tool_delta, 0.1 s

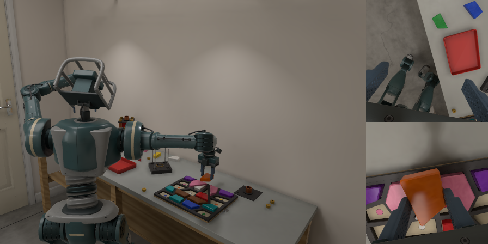R 164 688 1405, -1 100 0, 82 1 -57, 49. L -580 389 1623, 0 100 0, 93 0 38, 110. Base. Camera 764, 1 26 97, 100 -4 0

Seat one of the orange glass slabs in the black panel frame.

R473529499499499544490 L500500500 B500500500
